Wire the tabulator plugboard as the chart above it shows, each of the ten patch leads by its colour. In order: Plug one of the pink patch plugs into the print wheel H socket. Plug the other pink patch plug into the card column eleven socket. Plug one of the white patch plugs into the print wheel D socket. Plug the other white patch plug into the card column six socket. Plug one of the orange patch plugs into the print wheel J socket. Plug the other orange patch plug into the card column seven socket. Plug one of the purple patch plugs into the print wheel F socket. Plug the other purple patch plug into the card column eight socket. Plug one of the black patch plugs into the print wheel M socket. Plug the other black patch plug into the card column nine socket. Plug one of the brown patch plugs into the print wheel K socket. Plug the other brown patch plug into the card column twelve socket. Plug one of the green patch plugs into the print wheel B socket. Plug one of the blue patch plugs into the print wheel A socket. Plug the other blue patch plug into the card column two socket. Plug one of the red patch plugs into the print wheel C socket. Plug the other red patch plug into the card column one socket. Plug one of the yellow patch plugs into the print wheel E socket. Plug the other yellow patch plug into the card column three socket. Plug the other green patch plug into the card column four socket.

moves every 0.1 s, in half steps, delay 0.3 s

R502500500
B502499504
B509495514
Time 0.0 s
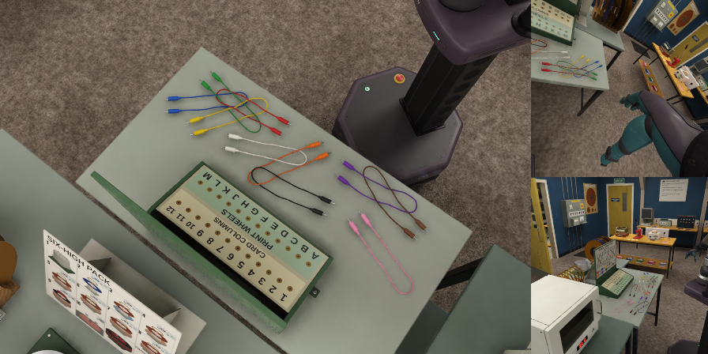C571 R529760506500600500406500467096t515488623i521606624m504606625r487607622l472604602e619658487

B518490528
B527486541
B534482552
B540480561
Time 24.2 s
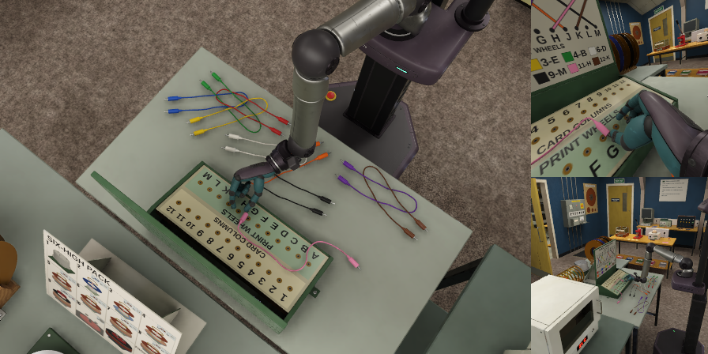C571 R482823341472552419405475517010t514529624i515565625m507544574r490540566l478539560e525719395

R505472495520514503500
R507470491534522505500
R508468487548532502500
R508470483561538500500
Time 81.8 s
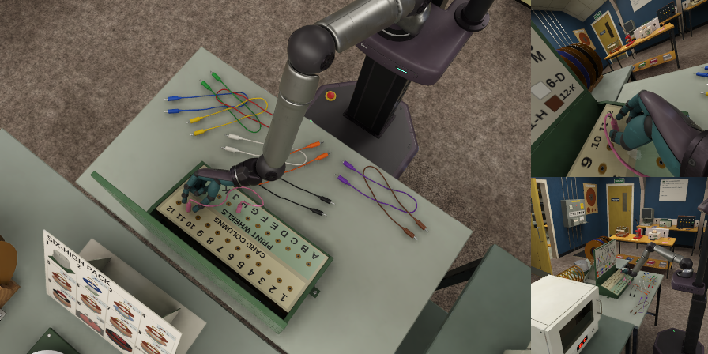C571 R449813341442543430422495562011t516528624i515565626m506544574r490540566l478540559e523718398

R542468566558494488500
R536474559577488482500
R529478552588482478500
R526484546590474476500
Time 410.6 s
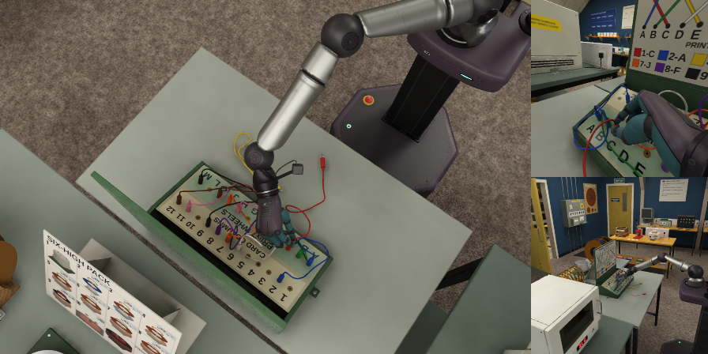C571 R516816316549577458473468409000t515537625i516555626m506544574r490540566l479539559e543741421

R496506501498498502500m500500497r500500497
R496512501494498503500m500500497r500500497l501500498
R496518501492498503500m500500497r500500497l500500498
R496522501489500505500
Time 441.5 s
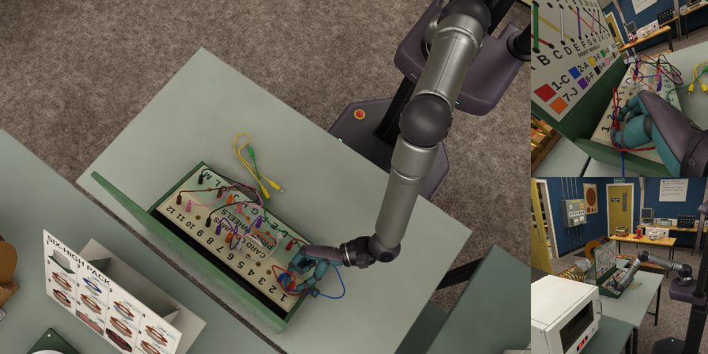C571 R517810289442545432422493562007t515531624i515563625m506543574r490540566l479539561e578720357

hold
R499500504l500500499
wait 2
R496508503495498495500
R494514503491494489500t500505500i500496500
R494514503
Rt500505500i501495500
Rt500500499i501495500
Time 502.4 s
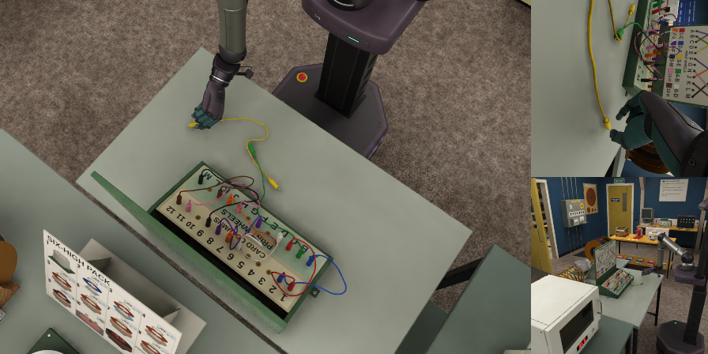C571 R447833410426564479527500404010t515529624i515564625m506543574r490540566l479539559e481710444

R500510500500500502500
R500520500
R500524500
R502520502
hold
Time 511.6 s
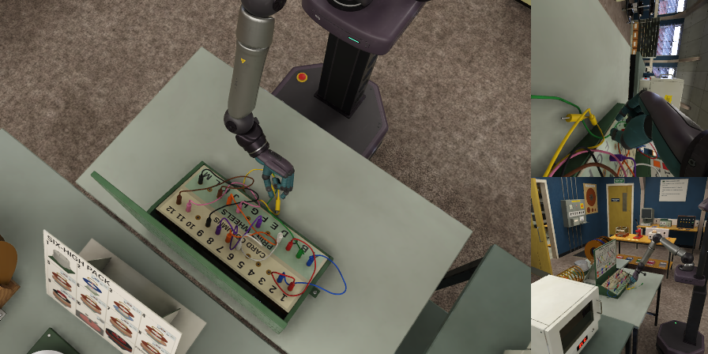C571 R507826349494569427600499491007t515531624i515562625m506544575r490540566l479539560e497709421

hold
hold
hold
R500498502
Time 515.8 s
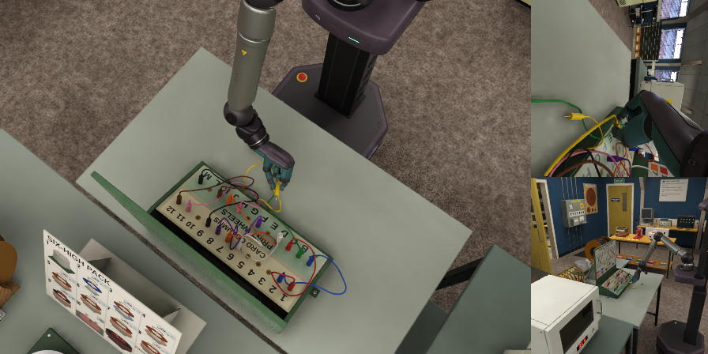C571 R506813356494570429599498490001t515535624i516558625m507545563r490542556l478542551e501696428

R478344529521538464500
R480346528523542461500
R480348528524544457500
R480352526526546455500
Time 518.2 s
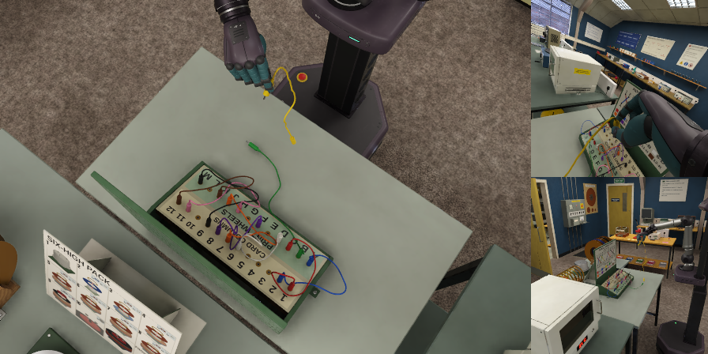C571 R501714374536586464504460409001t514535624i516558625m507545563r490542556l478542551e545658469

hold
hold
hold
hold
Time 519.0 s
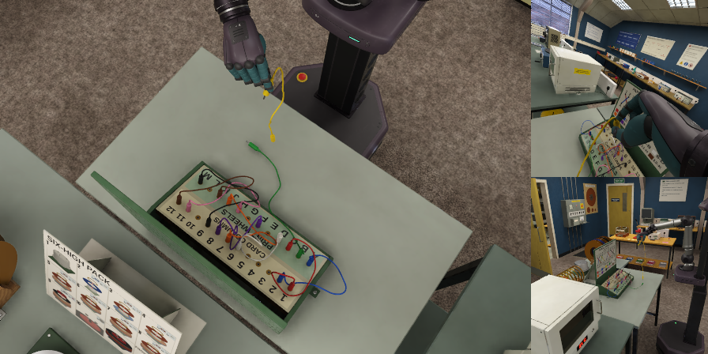C571 R501714374536586464504460409001t514535624i516558625m507545563r490542556l478542551e545658469

Rt503514495r500501500
hold
hold
hold
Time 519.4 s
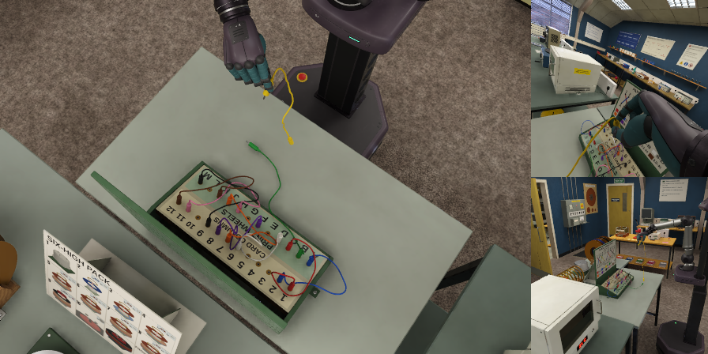C571 R501714374536586464504460409001t514535624i516558625m507545563r490542556l478542551e545658469

hold
hold
hold
hold
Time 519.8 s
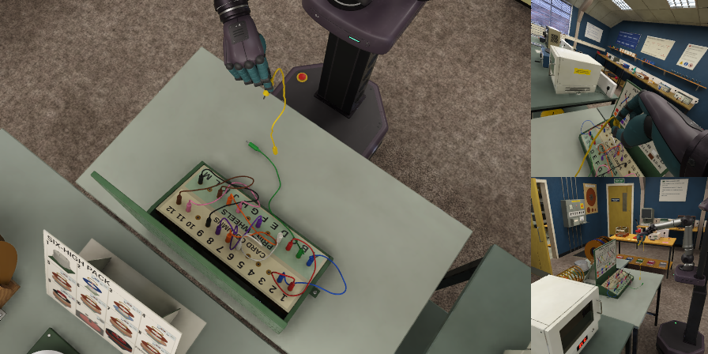C571 R501714374536586464504460409001t515536624i516558625m507545563r490543556l478542551e545658469

hold
hold
hold
hold
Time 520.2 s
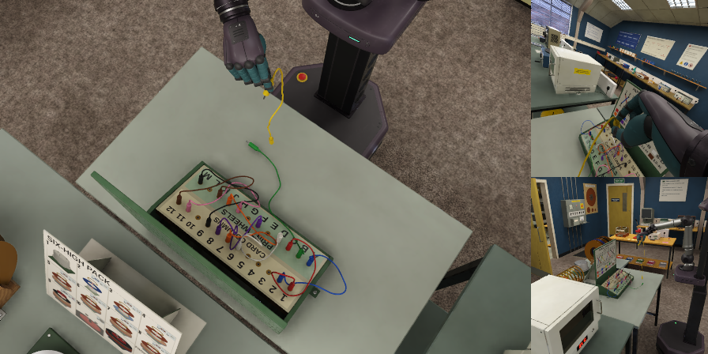C571 R501714374536586464504460409001t515536624i516558625m507545563r490543556l478542551e545658469

hold
hold
hold
hold
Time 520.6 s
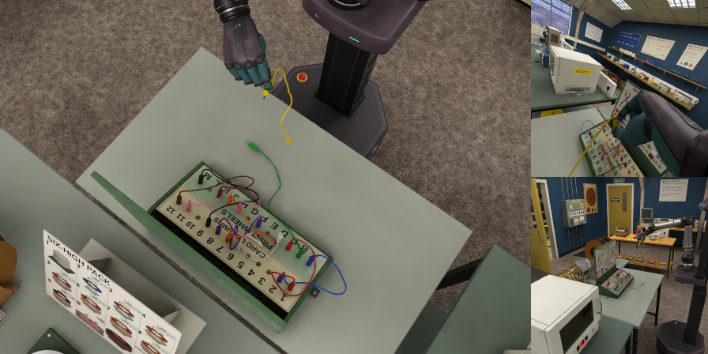C571 R501714374536586464504460409001t515536624i516558625m507545563r490543556l478542551e545658469

hold
hold
hold
hold
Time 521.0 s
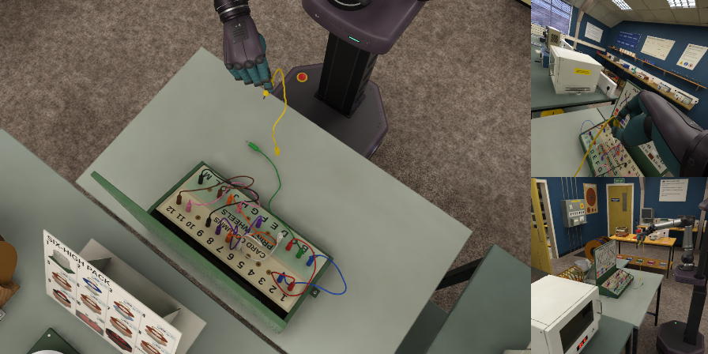C571 R501714374536586464504460409001t515536624i516558625m507545563r490543556l478542551e545658469

hold
hold
hold
hold
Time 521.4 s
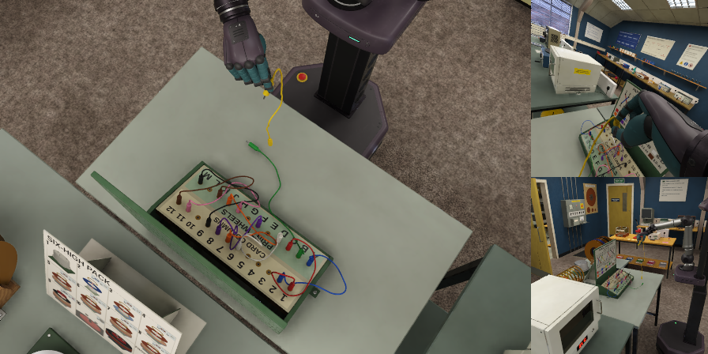C571 R501714374536586464504460409001t515536624i516558625m507545563r490543556l478542551e545658469

hold
hold
hold
hold
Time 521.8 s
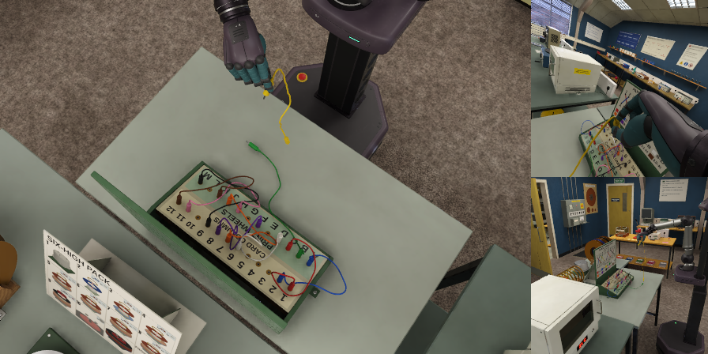C571 R501714374536586464504460409001t515536624i516558625m507545563r490543556l478542551e545658469

hold
hold
hold
hold
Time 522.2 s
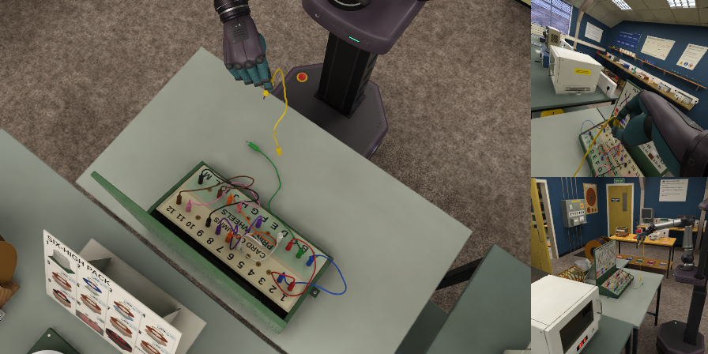C571 R501714374536586464504460409001t515536624i516558625m507545563r490543556l478542551e545658469

hold
hold
hold
hold
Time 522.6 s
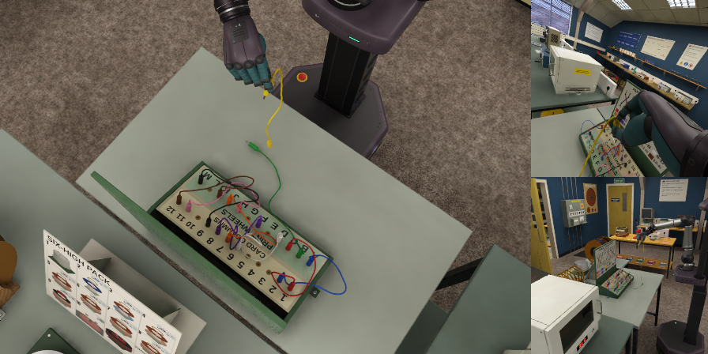C571 R501714374536586464504460409001t515536624i516558625m507545563r490543556l478542551e545658469

hold
hold
hold
hold
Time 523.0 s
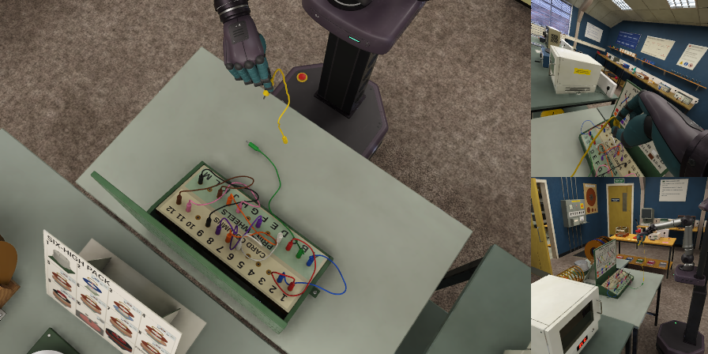C571 R501714374536586464504460409001t515536624i516558625m507545563r490543556l478542551e545658469

hold
hold
hold
hold
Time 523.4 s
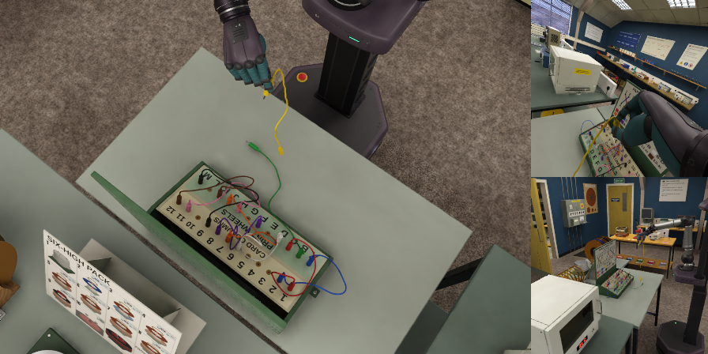C571 R501714374536586464504460409001t515536624i516558625m507545563r490543556l478542551e545658469

hold
hold
R507496511501504496500
R515494522501508490500
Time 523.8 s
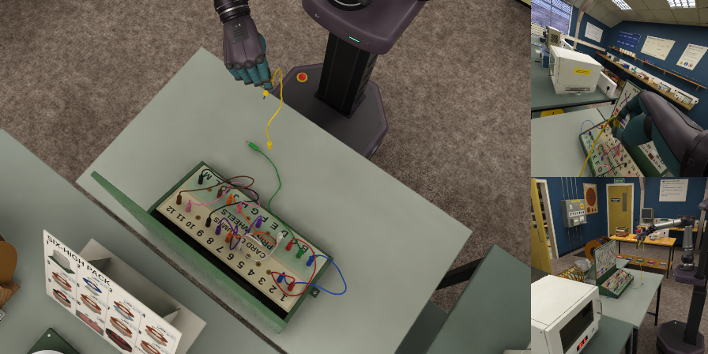C571 R501714374536586464504460409001t515536624i516558625m507545563r490543556l478542551e545658469

R533494543504516482500
R548500563505522474500
R564524579506526469500
R570556582507526467500
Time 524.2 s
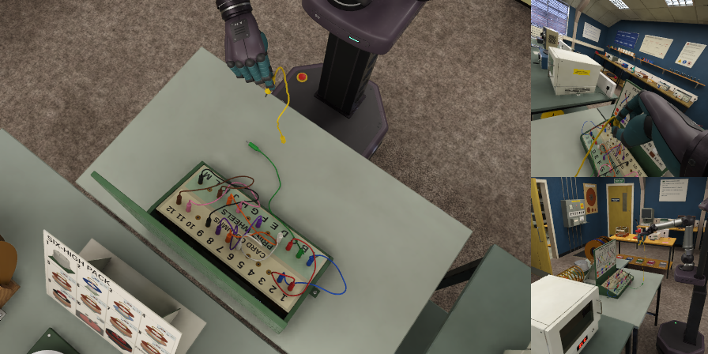C571 R503713376538585463498461408001t515536624i516558625m507545563r490543556l478542551e548657471

R556596552506520473500
R533626512505514480500
R510642469504508488500
R494642437
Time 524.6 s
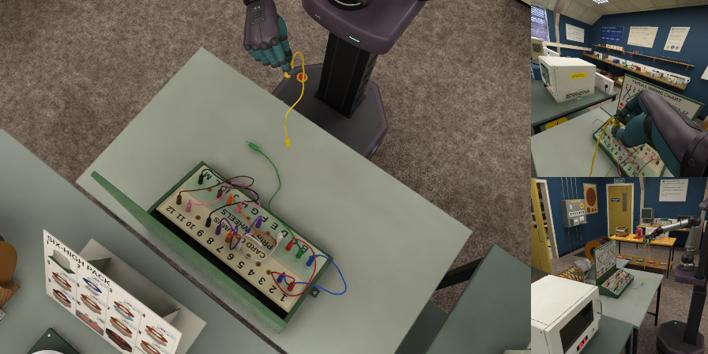C571 R514720388547578459479465409001t515536624i516558625m507545563r490543556l478542551e558657481

R487636416
R483630403
R482624397
R480622392
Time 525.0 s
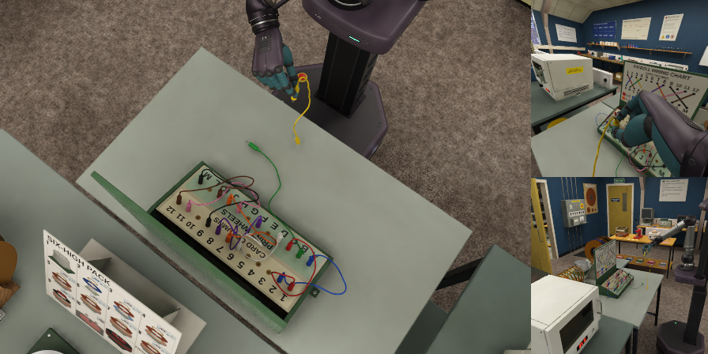C571 R514743380550576459474468409001t515536624i516558625m507545563r490543556l478542551e545658468

R480620390e401572384
R480620390
R480620390
R480620392
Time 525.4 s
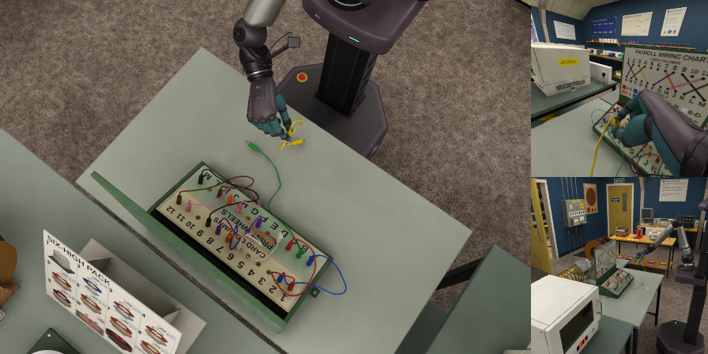C571 R511764362550577459474469409001t515536624i516558625m507545563r490543556l478542551e527666448

R480622392
R477624398
R478624410
R476622424
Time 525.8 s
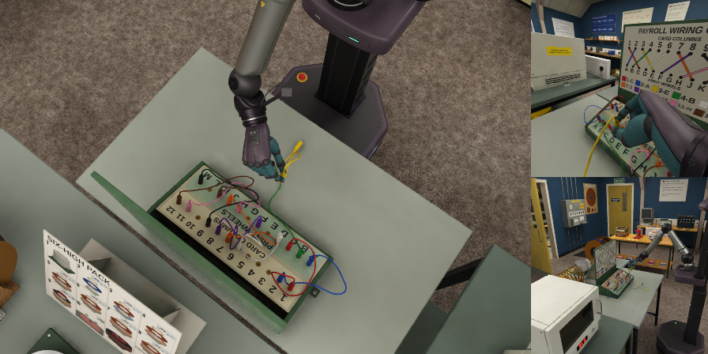C571 R508784345550577460474469409001t515536624i516558625m507545563r490543556l478542551e515682431

R477610442
R479594459
R483568474
R488544484
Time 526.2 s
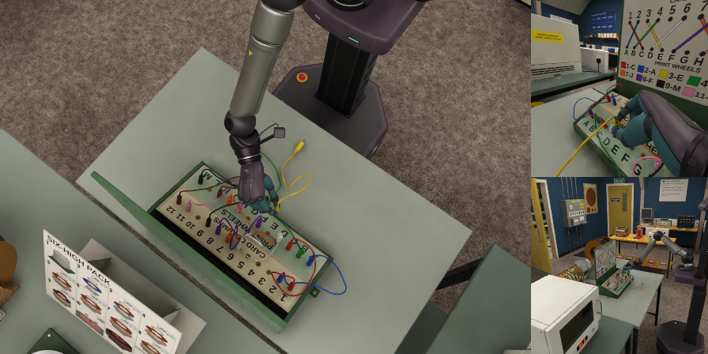C571 R504805331550577460474469409001t515536624i516558625m507545563r490543556l478542551e507701418

R493522493
hold
hold
hold
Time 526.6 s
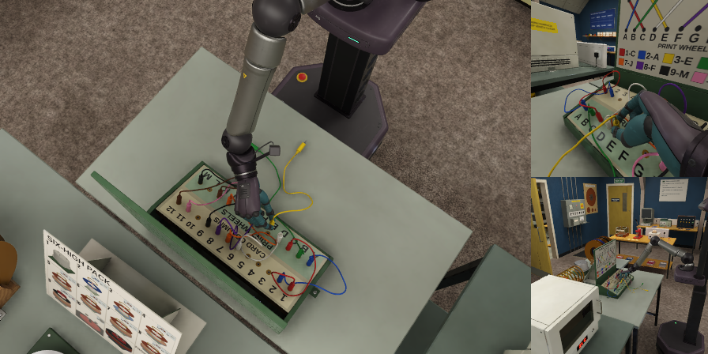C571 R502814327550577459474468409001t515536624i516558625m507545563r490543556l478542551e505711414

hold
R498500500
R496504499
R494508497
R494510497
R496508499
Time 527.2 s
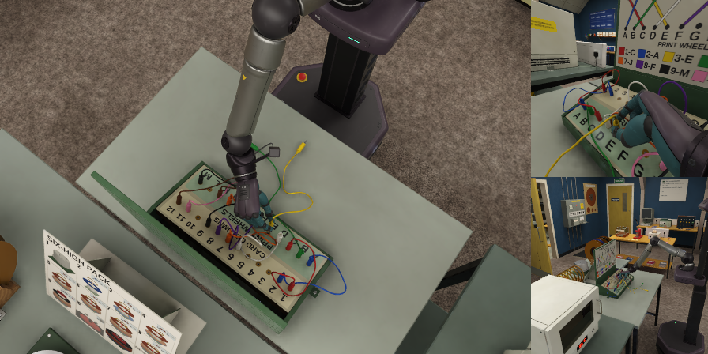C571 R502815327549577459474468409001t515536624i516558625m507545563r490543556l478542551e504711413

R498504500
R497498494
R494494485
R491490479
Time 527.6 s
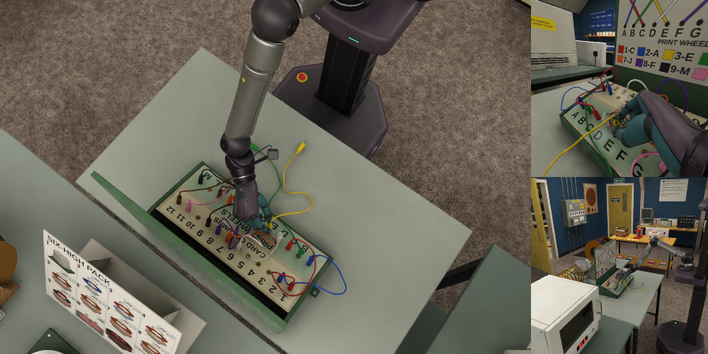C571 R501816326549577459474468409001t515536624i516558625m507545563r490543556l478542551e504713413

R489488476
R491488479
R492490483
hold
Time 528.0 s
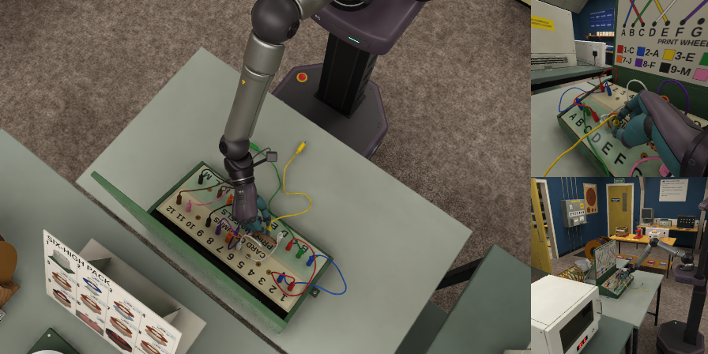C571 R500816324549577459474468409001t515536624i516558625m507545563r490543556l478542551e505714412

R500496500
R509500523
R518504545
R516504543
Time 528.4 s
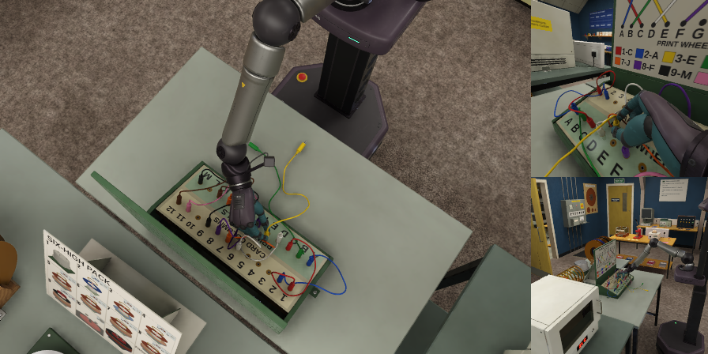C571 R498815321549577459474468409001t515536624i516558625m507545563r490543556l478542551e505715412

R510502528
hold
hold
hold
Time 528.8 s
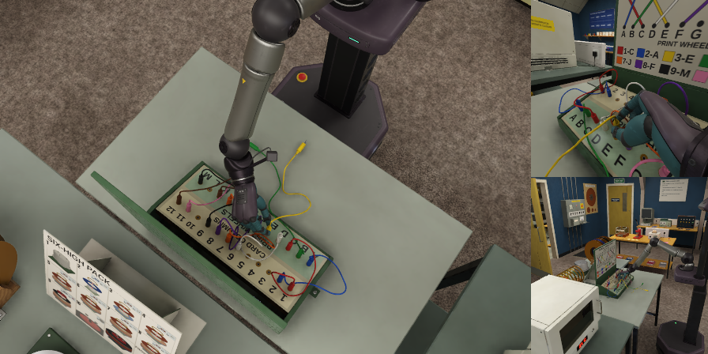C571 R501815326549577459474468409001t515536624i516558625m507545563r490543556l478542551e504712413

R500500502t502516495i503484494
R500504502t502517494i503483493
R500508502
R498510500i503482493
R498512500
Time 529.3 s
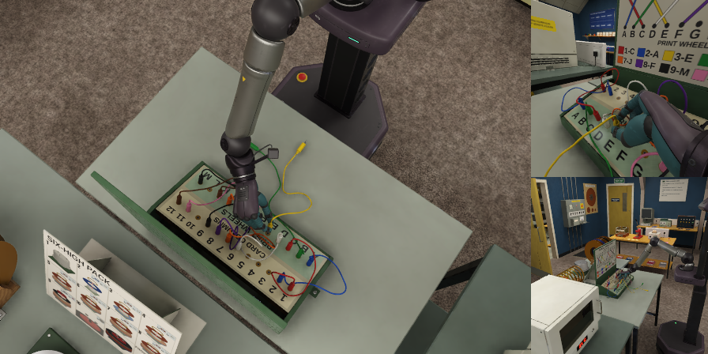C571 R501816326549577459474468409001t515536624i516558625m507545563r490543556l478542551e504712413

R500512500
hold
hold
hold
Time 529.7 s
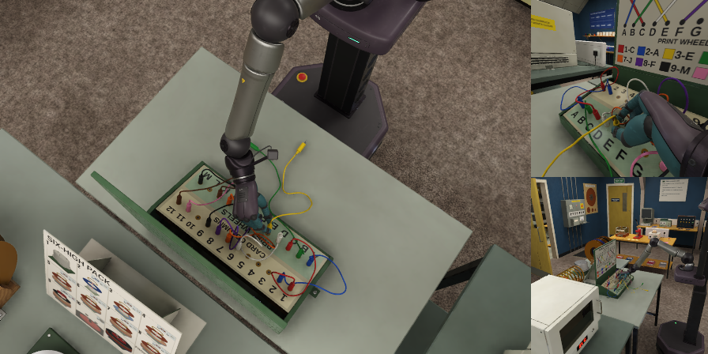C571 R501817326549577459474468409001t515536624i516558625m507545563r490543556l478542551e504714413

R502506500t503521492i504480491
R502508500i504479491
R502512500496500501500
R500514500494500503500t502521492
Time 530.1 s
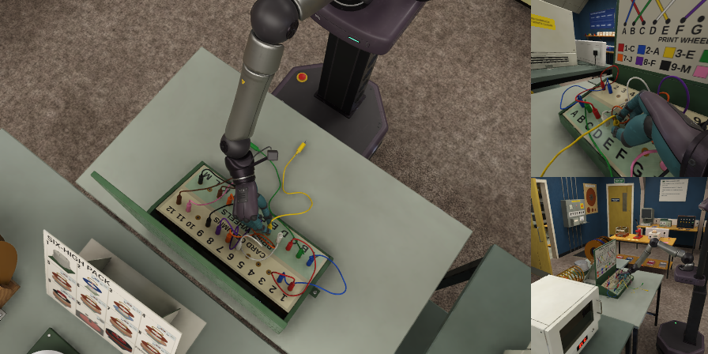C571 R501818326549577459474468409001t515536624i516558625m507545562r490543556l478542551e504714412

R500520500492500503500
R498522502492500503500
hold
R502516502496500501500
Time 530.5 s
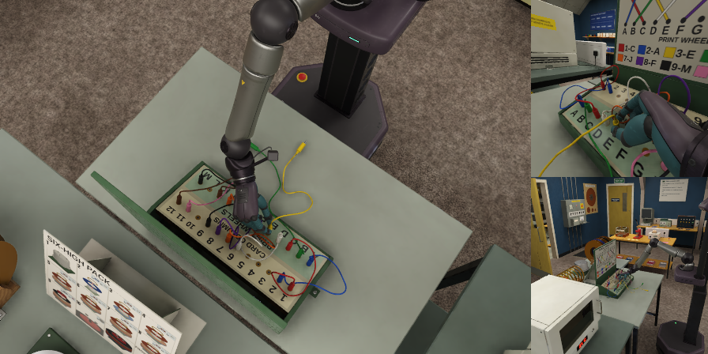C571 R500819326548576457474466410001t516536624i516558625m507546562r490543556l478542551e503716412

hold
hold
hold
R504520501498500500500
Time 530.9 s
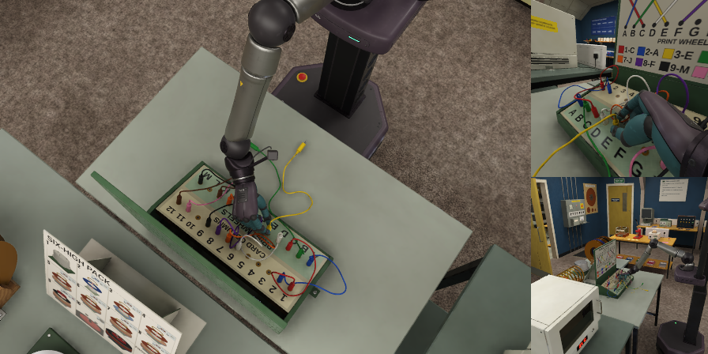C571 R500819326548575454475462411001t517536624i516558625m507546562r490543556l478542551e502718412

R504524501496498501500
R502526502494498501500
R502526502496500501500
R502526500498500502500
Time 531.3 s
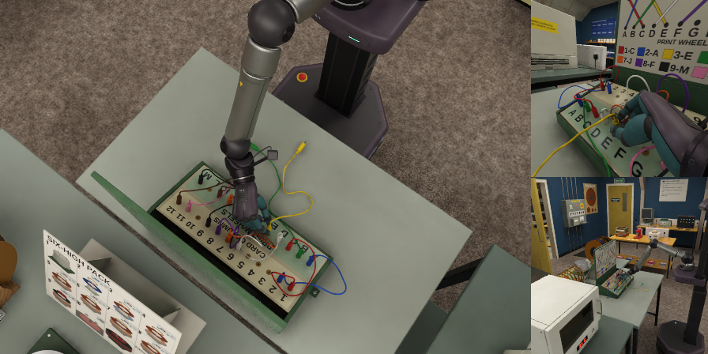C571 R500820326548575454475461411001t518536624i516558625m507546561r490543556l478542551e502719412

R502520500
hold
hold
R506504503508502497500
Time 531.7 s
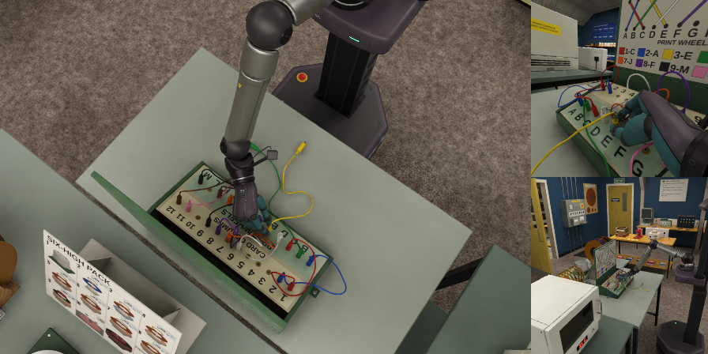C571 R500821325548574452476458412000t519537624i516558625m507546561r490543556l478542551e501721412

R508494501515502496500
R508492501
hold
Rt500515495i503484494m500500502r500500502l500499501
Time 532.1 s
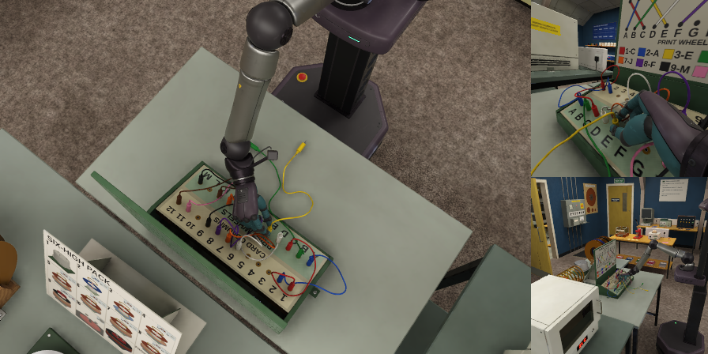C571 R500821325548575454476461411000t518537624i516558625m507545562r490543556l478542551e502719412

Rt499503499i501496498m500499506r500499504l501499503
R504496503t499495501i499504500m500497508r500499506l501498507
Rt498494501i498504500m500499509r500499504l501499504
Rt499494500i499504500m500500507
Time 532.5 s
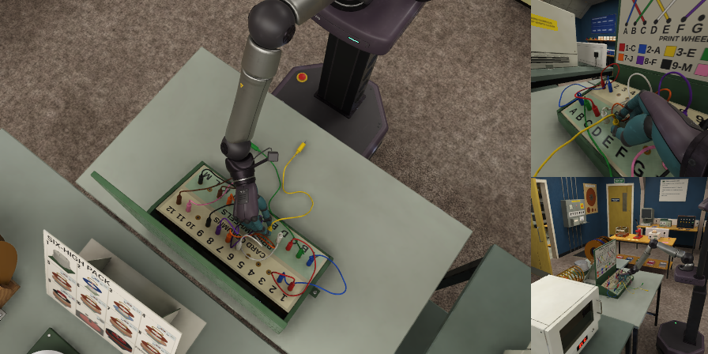C571 R501821325548576456475464410001t516536624i517559626m507545565r490542558l478541552e503718412

Rt499497500i499502500m499501506r500500502l500500502
Rm499500505
Rt500501500i500499500r500500502
Rr500500502l500500501
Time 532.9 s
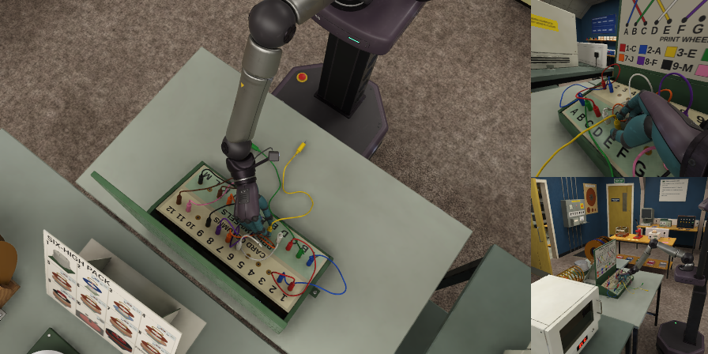C571 R501820326548576456475464410009t515530624i515564625m506544573r490541562l479540557e503717412

Rl500500501
Rr500499501
Rm500501502r500499501
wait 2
R503488504m500500501
R505472509
R508444517
R509416525m500500499
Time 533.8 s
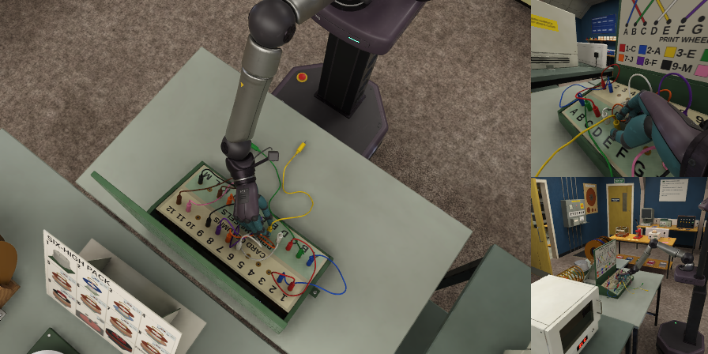C571 R501820326548576456475464410008t515531624i515563625m506544575r490540566l478540559e503717412

R509384536
R510362544502502500500
R512348548504502503500m500500499
R511344552506504503500
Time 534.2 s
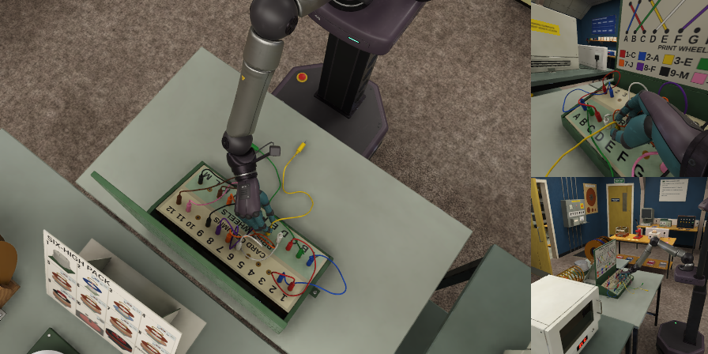C571 R502811328548576456475464410007t515531624i515563625m506544576r490540566l478540559e505706416

R511344556507506505500
R510348562511510506500
R511354570515514510500
R511366582521518511500
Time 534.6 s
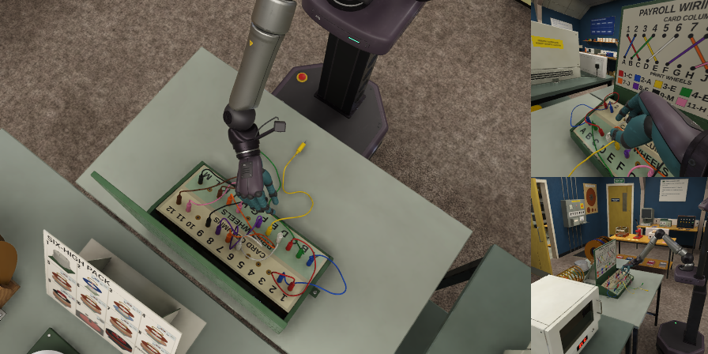C571 R504786335546577457474465410007t515531624i515563625m506544575r490540566l478540559e514684428

R509412598526522514500
R503468609532524514500
R501542601529522512500
R497600580523516509500
